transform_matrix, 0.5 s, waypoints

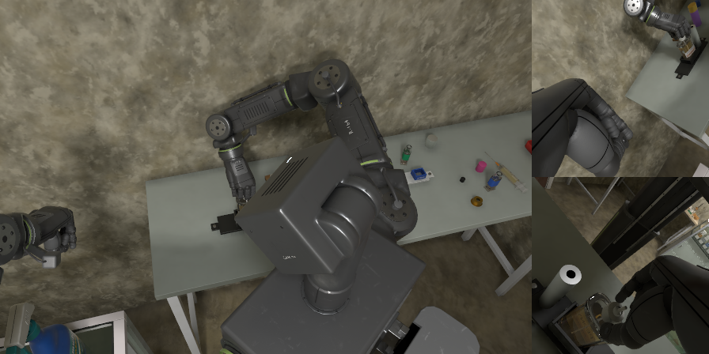R 435 -229 1009, 0 1 -100, -93 38 0, 16, tips 13 20 104, 13 60 105, 5 37 62, -8 34 55, -18 33 50. L 459 186 1255, 0 0 -100, -54 84 0, 0, tips 17 -37 67, 14 -40 105, 5 -37 63, -8 -34 56, -18 -33 50. Base. Camera -45 239 1902, 42 -47 -78, -75 -66 0
right matrix: -0.378 -0.926 0.000 0.435 -0.926 0.378 0.005 -0.229 -0.005 0.002 -1.000 1.009; gripper: 0.016; thumb: 0.013 0.020 0.104; index: 0.013 0.060 0.105; middle: 0.005 0.037 0.062; ring: -0.008 0.034 0.055; little: -0.018 0.033 0.050
left matrix: -0.841 -0.541 0.003 0.459 -0.541 0.841 -0.001 0.186 -0.002 -0.003 -1.000 1.255; gripper: 0.000; thumb: 0.017 -0.037 0.067; index: 0.014 -0.040 0.105; middle: 0.005 -0.037 0.063; ring: -0.008 -0.034 0.056; little: -0.018 -0.033 0.050
base: 0.000 0.000 0.000

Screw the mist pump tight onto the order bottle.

right matrix: -0.587 -0.810 -0.003 0.435 -0.810 0.587 -0.005 -0.229 0.006 0.000 -1.000 1.009; gripper: 0.006; thumb: 0.013 0.027 0.104; index: 0.013 0.055 0.105; little: -0.017 0.033 0.049
left matrix: -0.841 -0.541 0.003 0.459 -0.541 0.841 -0.002 0.186 -0.001 -0.004 -1.000 1.255; index: 0.014 -0.041 0.106; middle: 0.005 -0.037 0.064
